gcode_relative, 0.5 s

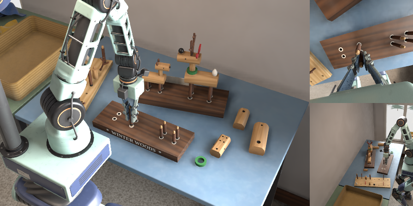R 324 -30 85, -1 0 -100, 1 -100 0, 12. Base. Camera -602 -708 1208, 63 38 -68, 51 -86 -2

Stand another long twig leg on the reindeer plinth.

G91 G1 X-0.1 Y0.1 Z-12.0 A0.0 B0.0 C0.0 S0.0
